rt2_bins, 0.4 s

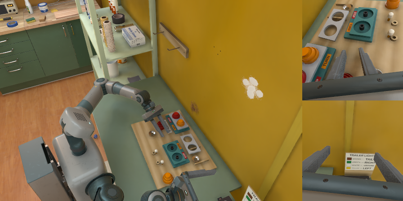R 421 -497 1230, 93 -22 -29, -25 -97 -5, 128. L 548 64 893, 13 -72 -68, -98 -18 0, 37. Base. Camera 27 -756 2064, 35 65 -68, 85 -52 -5

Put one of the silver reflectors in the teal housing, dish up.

0 128 128 128 128 128 128 0 95 162 154 131 128 133 143 128 128 128
